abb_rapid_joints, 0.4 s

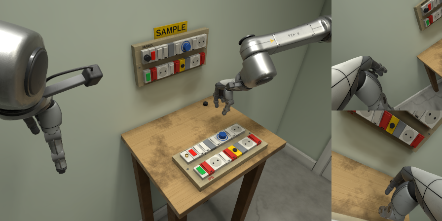R joints 87 66 -84 116 -121 71 -88, 594 -184 104, 3 8 -100, 97 -23 1, 18, tips 15 26 134, 16 75 135, 7 47 80, -11 44 71. L joints 46 90 -9 114 -94 90 -144, 502 364 315, 0 0 -100, -100 0 0, 104, tips 9 10 133, 25 -112 135, 6 -113 135, -11 -113 131. Torso joints 630. Base. Camera 140 355 605, 67 -43 -60, -56 -83 -2
T_ROB_R: MoveAbsJ [87.1,65.9,-83.5,115.6,-121.5,70.8,-88.2], vmax, fine, tool0;
T_ROB_R: g_MoveTo 18.1;
T_ROB_R: Set_thumb [14.6,26.5,133.8];
T_ROB_R: Set_index [16.2,74.8,135.2];
T_ROB_R: Set_middle [7.1,46.7,80.2];
T_ROB_R: Set_ring [-10.6,43.5,71.4];
T_ROB_L: MoveAbsJ [45.9,89.8,-8.8,113.5,-93.9,90.0,-143.5], vmax, fine, tool0;
T_ROB_L: g_MoveTo 103.7;
T_ROB_L: Set_thumb [8.8,9.9,133.1];
T_ROB_L: Set_index [24.9,-112.5,134.8];
T_ROB_L: Set_middle [6.5,-112.6,135.3];
T_ROB_L: Set_ring [-11.4,-113.2,131.3];
Set_torso [629.9];
Set_base [0.0,0.0,0.0];

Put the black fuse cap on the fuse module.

T_ROB_R: MoveAbsJ [84.4,63.9,-82.6,98.4,-120.5,66.3,-91.1], vmax, fine, tool0;
T_ROB_R: g_MoveTo 18.4;
T_ROB_R: Set_thumb [13.9,26.3,133.8];
T_ROB_R: Set_index [16.0,75.1,135.2];
T_ROB_R: Set_middle [7.1,46.6,80.2];
T_ROB_R: Set_ring [-10.6,43.6,71.5];
T_ROB_L: MoveAbsJ [45.8,89.8,-8.8,113.6,-93.9,90.0,-143.5], vmax, fine, tool0;
Set_base [0.1,0.2,0.0];
